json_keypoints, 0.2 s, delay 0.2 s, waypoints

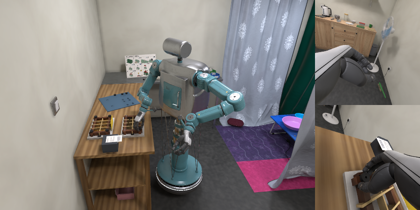R 388 -88 63, 0 -1 -100, 99 13 0, 30, tips 15 24 125, 24 69 126, 6 70 125. L 505 423 222, 78 -26 -57, -31 -95 0, 13, tips 15 -33 124, 21 -61 125, 4 -61 125. Base. Camera 1194 1092 1020, -57 -68 -47, -76 65 -1
{"right": {"points": [388.4, -87.0, 183.3, 363.5, -91.2, 63.3, 413.4, -84.8, 63.3], "thumb": [14.7, 24.2, 124.5], "index": [23.6, 69.1, 125.6], "middle": [6.1, 69.8, 125.5]}, "left": {"points": [411.7, 453.5, 290.2, 500.3, 407.2, 221.8, 510.5, 438.6, 221.7], "thumb": [14.9, -32.9, 123.9], "index": [21.2, -61.1, 125.1], "middle": [4.2, -61.0, 125.1]}, "base": [0.0, 0.0, 0.000]}

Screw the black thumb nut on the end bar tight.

{"right": {"points": [388.5, -88.9, 183.1, 374.1, -110.0, 63.1, 401.9, -67.2, 63.1], "thumb": [14.8, 24.2, 124.5], "index": [24.5, 69.4, 125.6], "middle": [6.0, 70.5, 124.7]}, "left": {"points": [411.4, 454.0, 290.3, 499.6, 407.5, 221.5, 509.8, 438.8, 221.4], "thumb": [15.0, -32.7, 124.0], "index": [21.2, -60.8, 125.1], "middle": [4.2, -60.4, 125.2]}}
